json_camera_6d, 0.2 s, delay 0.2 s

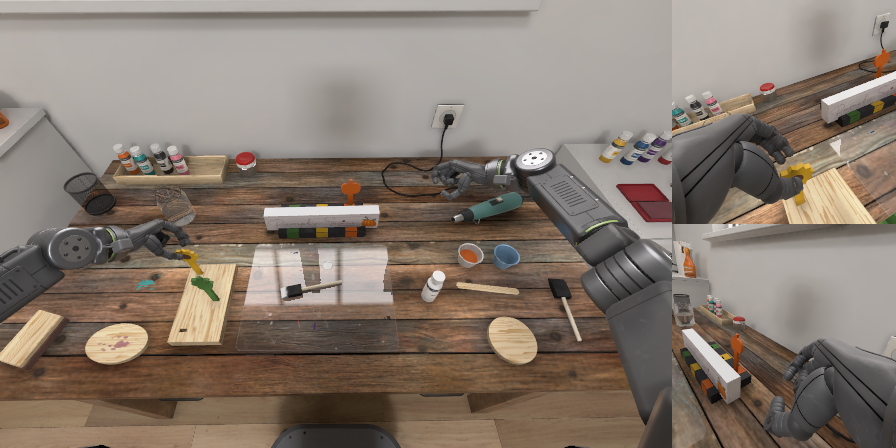R 245 -83 723, -59 57 57, -43 -82 38, 12, tips 15 22 91, 15 57 91, 5 37 62, -8 34 55, -18 33 50. L -338 54 651, 48 54 69, 0 78 -62, 24, tips 13 -22 105, 20 -58 105, 5 -58 106, -8 -34 55, -18 -33 50. Base. Head 0 52. Camera 1439, 0 -62 -79
{"right": {"position": [0.245, -0.083, 0.723], "rotation": [-0.685, 0.015, -0.728, -0.426, -0.819, 0.384], "gripper": 0.012, "thumb": [0.015, 0.022, 0.091], "index": [0.015, 0.057, 0.091], "middle": [0.005, 0.037, 0.062], "ring": [-0.008, 0.034, 0.055], "little": [-0.018, 0.033, 0.050]}, "left": {"position": [-0.338, 0.054, 0.651], "rotation": [0.876, -0.300, -0.377, 0.002, 0.785, -0.620], "gripper": 0.024, "thumb": [0.013, -0.022, 0.105], "index": [0.020, -0.058, 0.105], "middle": [0.005, -0.058, 0.106], "ring": [-0.008, -0.034, 0.055], "little": [-0.018, -0.033, 0.050]}, "base": [0.000, 0.000, 0.000], "head": [0.001, 0.901]}

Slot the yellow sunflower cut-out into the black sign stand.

{"right": {"position": [0.245, -0.083, 0.722], "rotation": [-0.684, 0.015, -0.729, -0.426, -0.819, 0.383], "gripper": 0.013, "thumb": [0.015, 0.021, 0.091], "index": [0.015, 0.057, 0.092], "middle": [0.005, 0.036, 0.062], "ring": [-0.008, 0.034, 0.055], "little": [-0.018, 0.033, 0.050]}, "left": {"position": [-0.336, 0.068, 0.667], "rotation": [0.876, -0.301, -0.376, 0.004, 0.784, -0.620], "gripper": 0.020, "thumb": [0.012, -0.023, 0.104], "index": [0.020, -0.056, 0.105], "middle": [0.005, -0.056, 0.105], "ring": [-0.008, -0.034, 0.055], "little": [-0.018, -0.033, 0.050]}, "base": [0.000, 0.000, 0.000], "head": [0.001, 0.901]}
